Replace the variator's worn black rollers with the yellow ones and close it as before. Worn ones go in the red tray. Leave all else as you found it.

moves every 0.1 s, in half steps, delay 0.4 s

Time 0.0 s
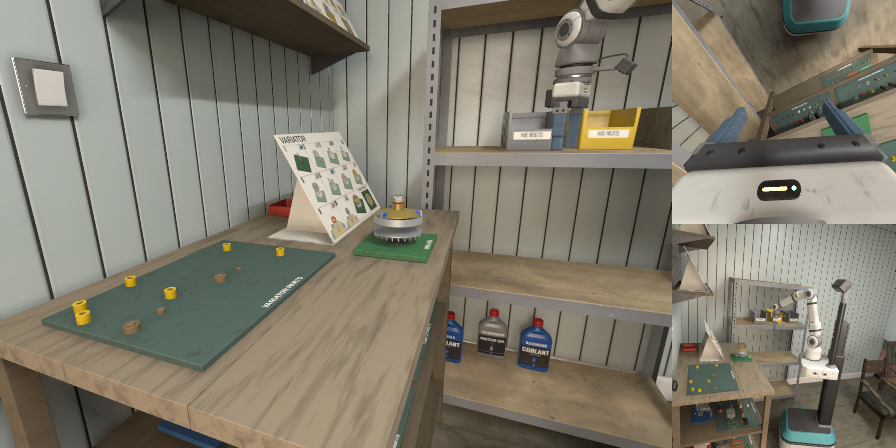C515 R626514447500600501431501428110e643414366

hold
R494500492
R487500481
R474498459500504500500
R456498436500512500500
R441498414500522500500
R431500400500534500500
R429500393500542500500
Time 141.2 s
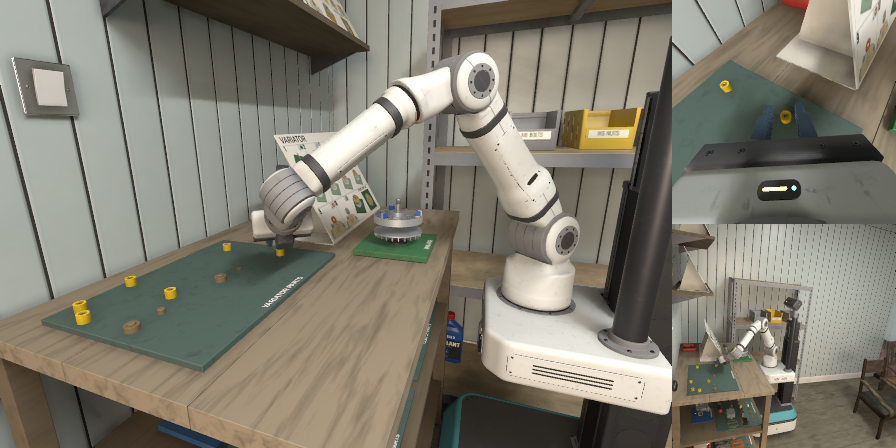C515 R469559434477557579596500527030e558483418

R501520503
R501522503
R501520503
R502516501
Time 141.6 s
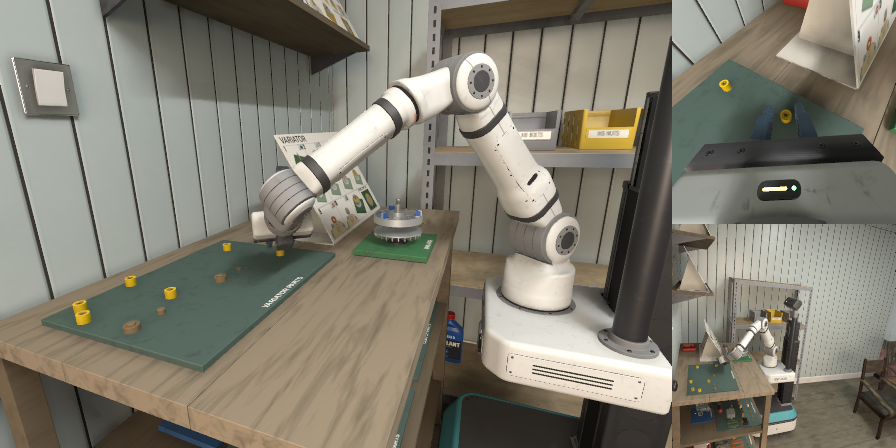C515 R468560434477557579596500527030e558483418

R500510500
R500506500
R500504500498500499484
hold
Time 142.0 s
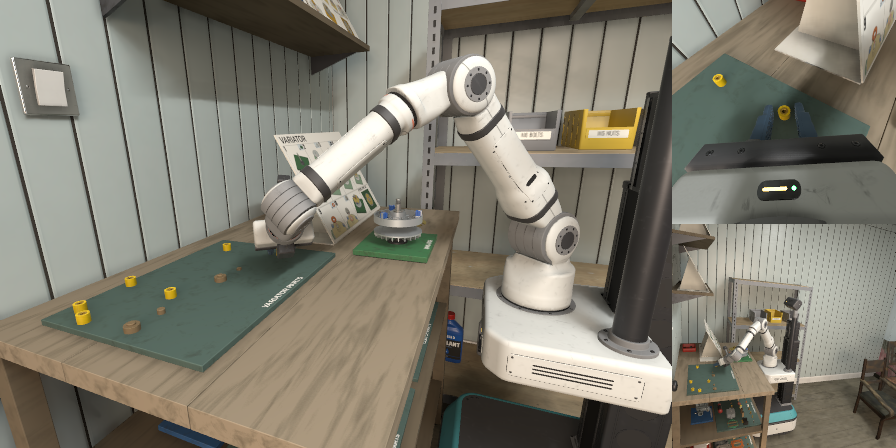C515 R469564434477557579596500527030e557484417

hold
R500504500500500500500
hold
hold
hold
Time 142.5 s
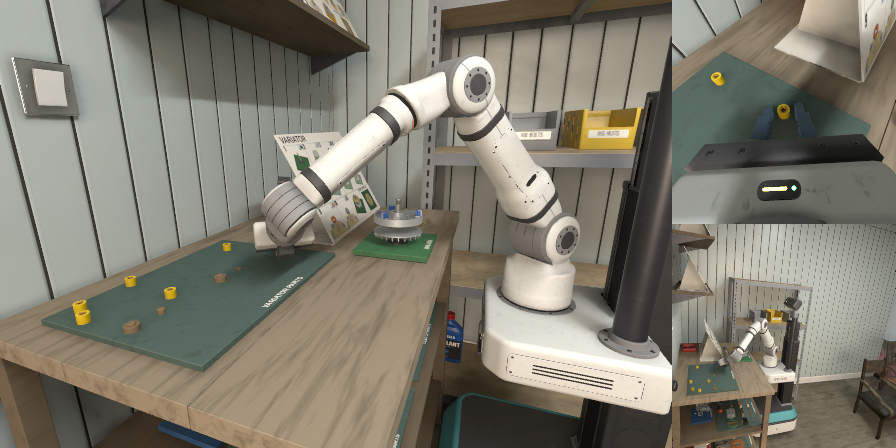C515 R469565434478557579596500527026e556485417

hold
R499496502
R500484500
R503470499498500499500
R512464496495500496500
R532466486480498489500
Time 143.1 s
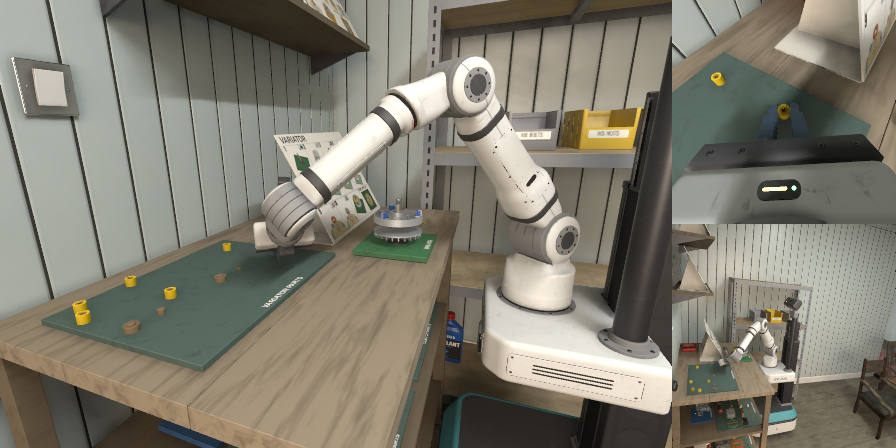C515 R469564434477557579596500527017e556485417

R554472478464496481500
R570482473448496474500
R575494471434496465500
R574500468426494462500
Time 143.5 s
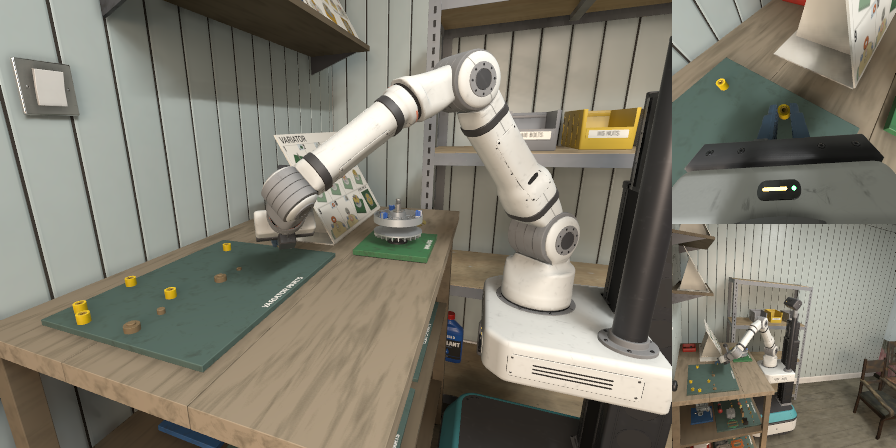C515 R471559433479560577596499527017e559482418

R574504468425492466500
R576508469424490468500
R575508471422490467500
R574512470422492469500
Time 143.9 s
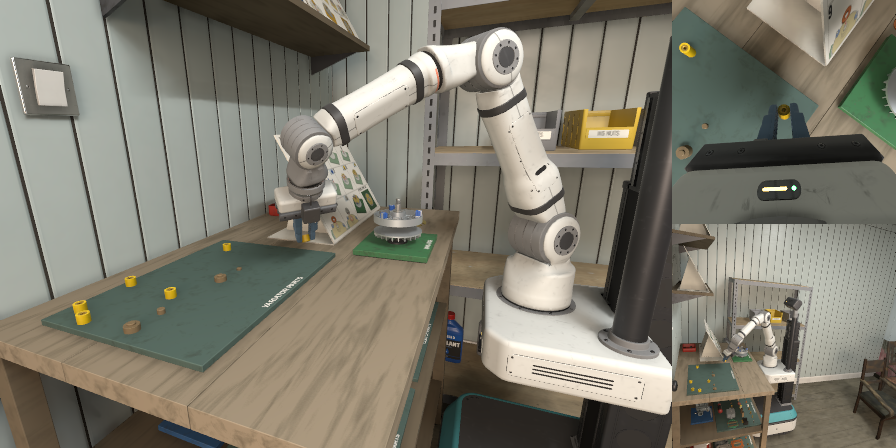C515 R484556428490586551594492532017e571473426

R569516471427492473500
R564522473438494479500
R556530477453496484500
R539534486472498490500
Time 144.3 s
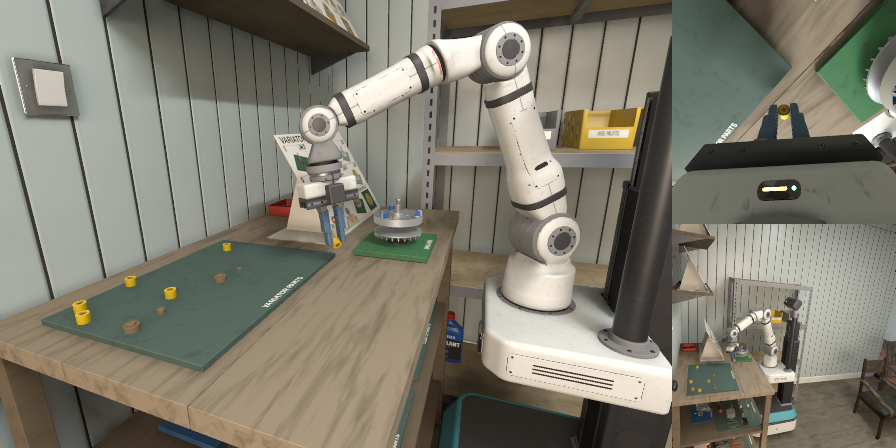C515 R502557421514599491589491545017e579468436

R522534493487498495500
R510528497
R503520499501500498500
hold
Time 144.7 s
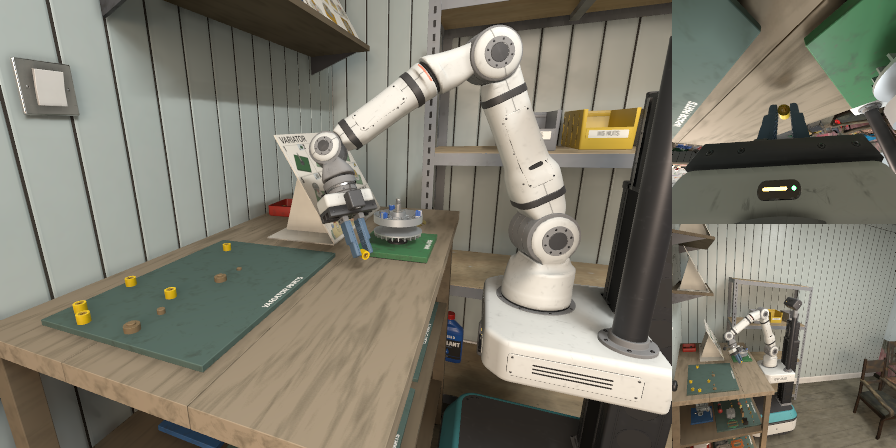C515 R514562416528585455586499551017e579468442

hold
R499502502500500500507
hold
hold
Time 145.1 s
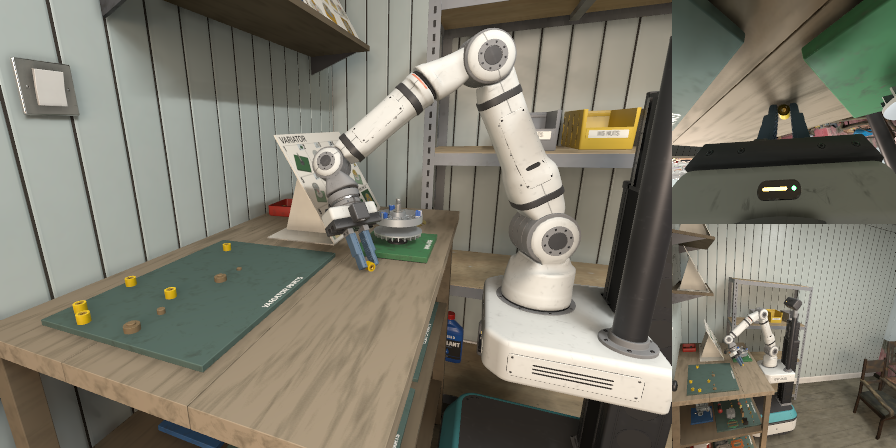C515 R517568415530582451586500552017e576469442

hold
hold
hold
hold
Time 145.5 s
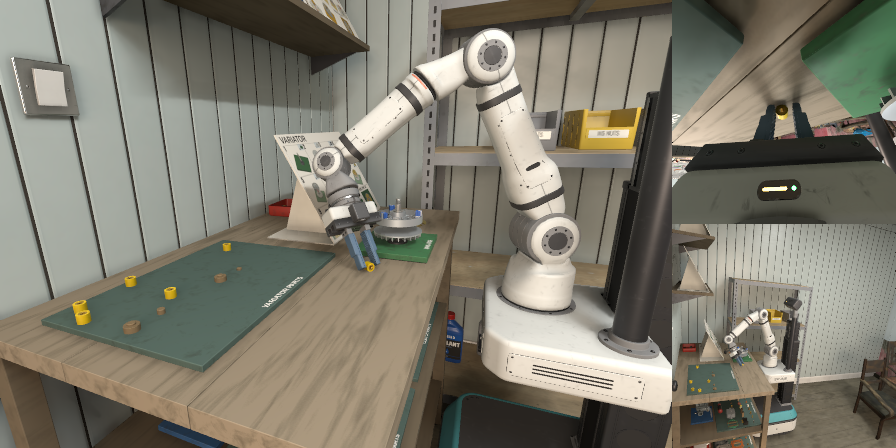C515 R517568415530582451585500552024e576469442

hold
R498490499
R498480499503504499500
R500480500515520494500
R502486501527538488500
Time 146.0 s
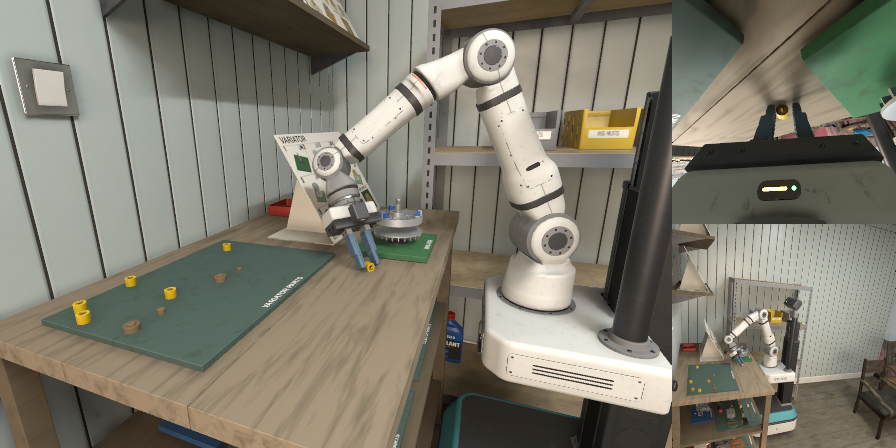C515 R517568415530582451585500552024e576469442

R503490499539552486500
R502492501543564485500
R502494501544572490500
R504494501541574491500
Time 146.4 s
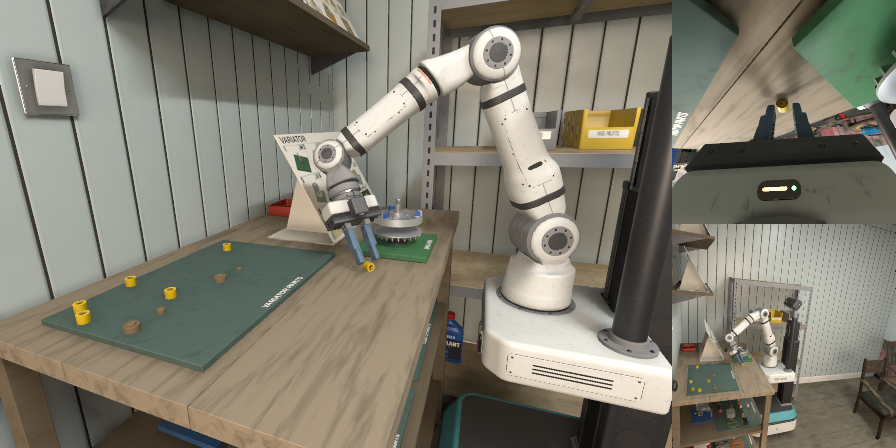C515 R516565415528584454590493542024e578468442

R506496502538574494500
R505498504537574498500
R506498502534574501500
R506500502528570503500
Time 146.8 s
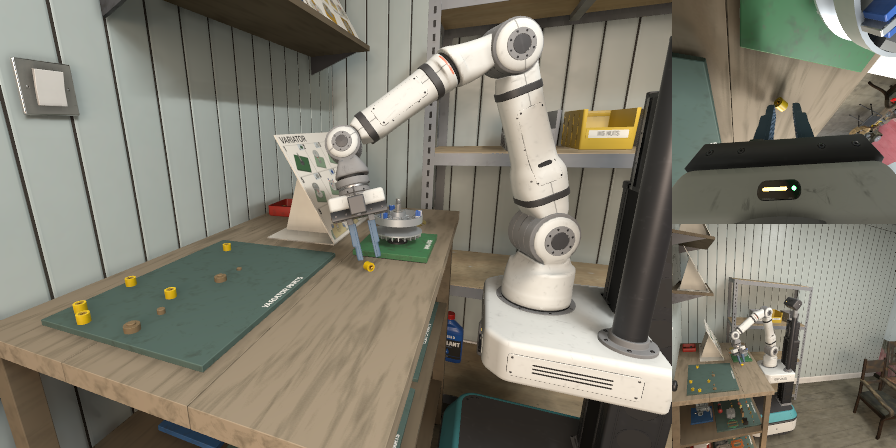C515 R517563415517594470597479491024e587465439

R506500502523558506500
R506500502519546506500
R504502501511532506500
R503502503505520504500
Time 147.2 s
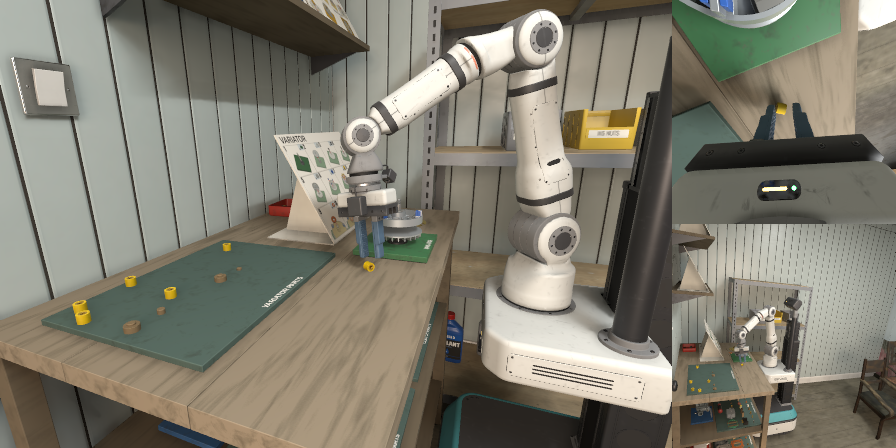C515 R518563416507599489576488437024e594463437

R504502501504510501500
R502500501
hold
hold
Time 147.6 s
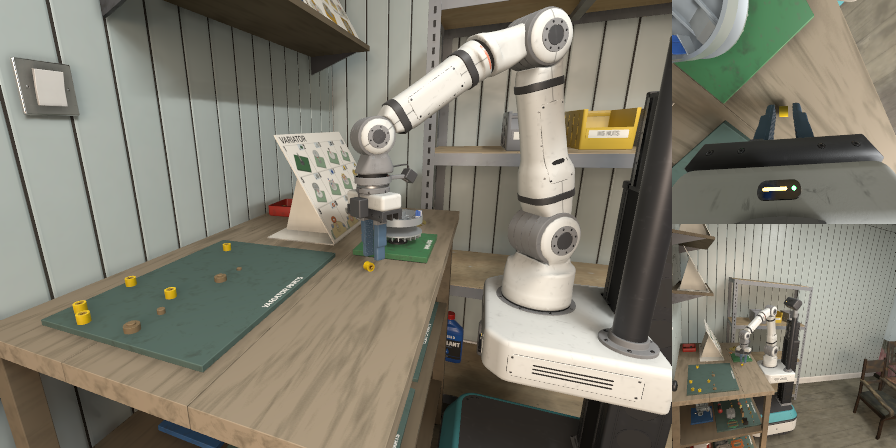C515 R519563416501600499554499416024e598463437

hold
R499510497500508500500
R497520497500514500500
R498518499500510500500
R498512499
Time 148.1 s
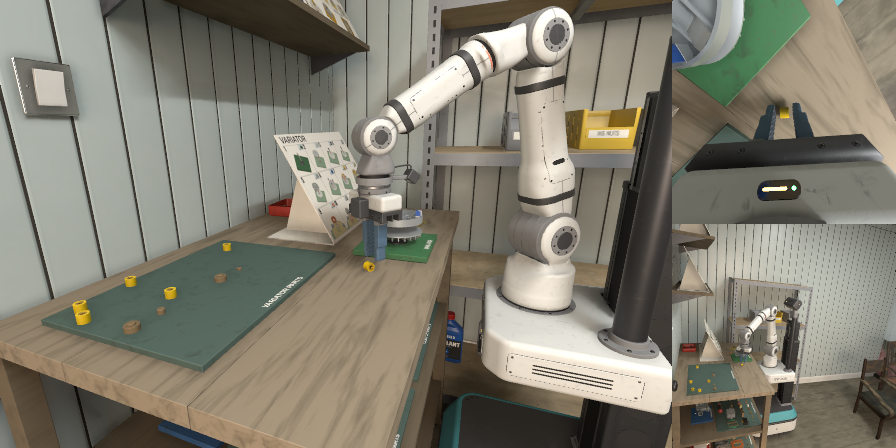C515 R519563416500600500552500414024e599462437

R500506500
hold
hold
R500498500500500500488
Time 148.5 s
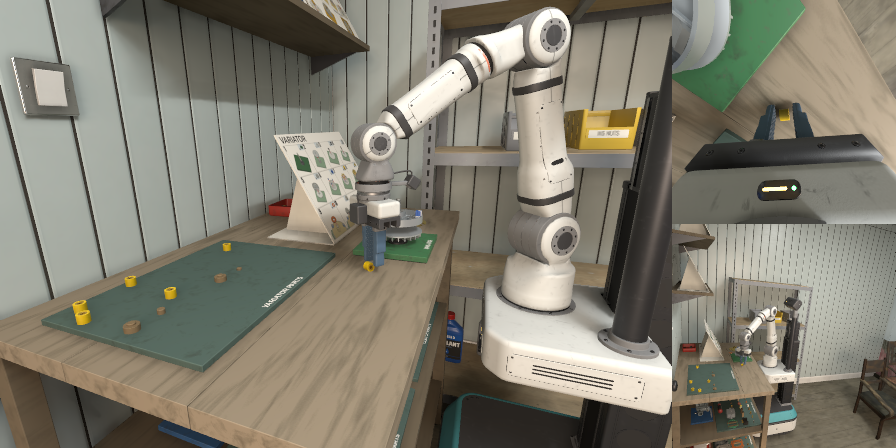C515 R519566416500600500546500411024e597463436

hold
R500500500
hold
hold
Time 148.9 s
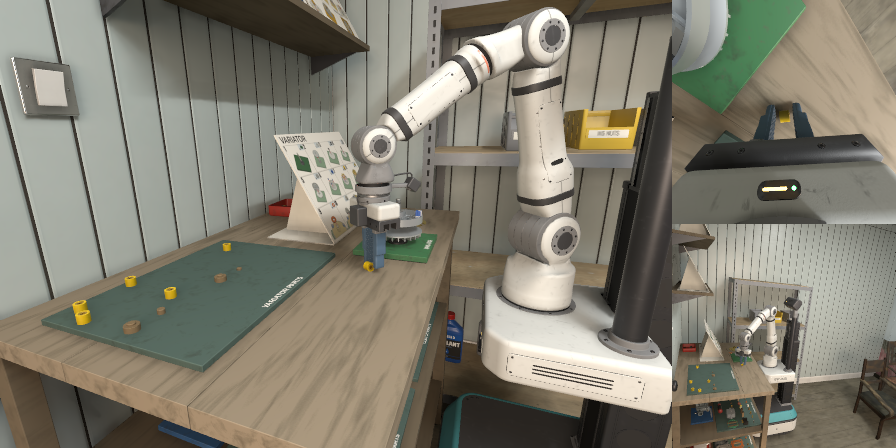C515 R519567416500600500546500411024e596463436

hold
R500488500
R501472503
R504448512501506492500
R509428524502512482500
R515416548506518470500
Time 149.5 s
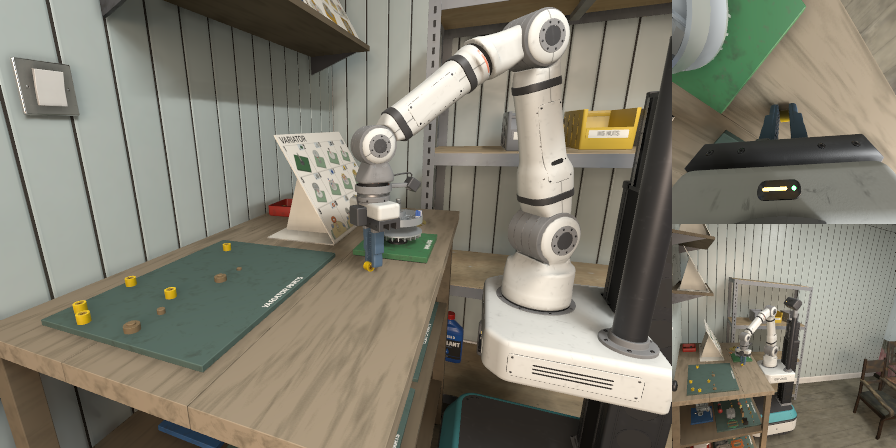C515 R519567416500600500546500411014e596463436

R526414572511522462500
R531426589515524456500
R534438592515524456500
R530456584514520465500
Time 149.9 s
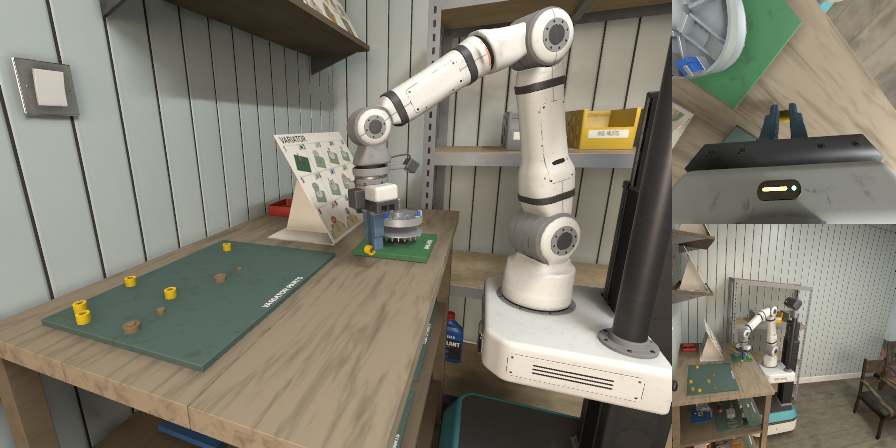C515 R520557418507600501542498409014e599462437

R528474573513516473500
R522498554508510482500
R513516536505504491500
R507524517
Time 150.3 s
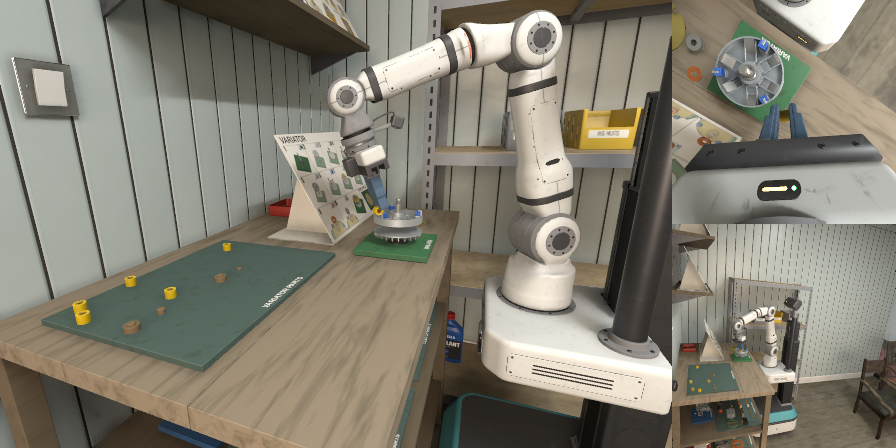C515 R526540436536593505524496403014e594463440

R502522505
R500512500
R500504500
hold
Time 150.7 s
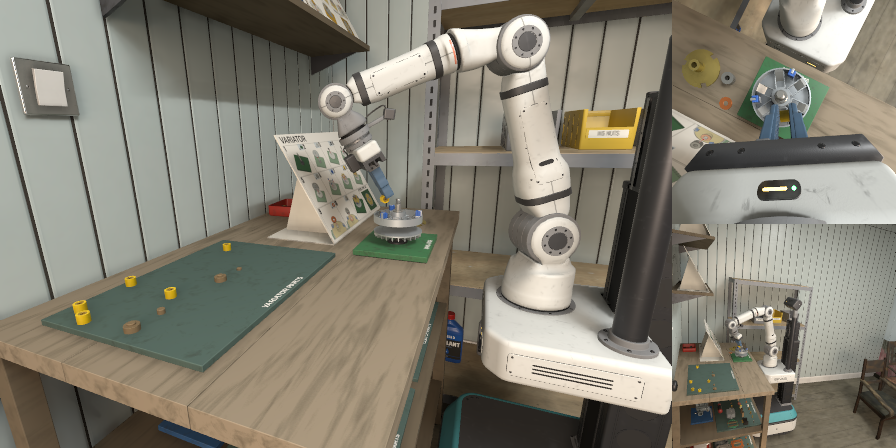C515 R531539448549587507516499401014e591464442

hold
hold
R500512500
R502524501
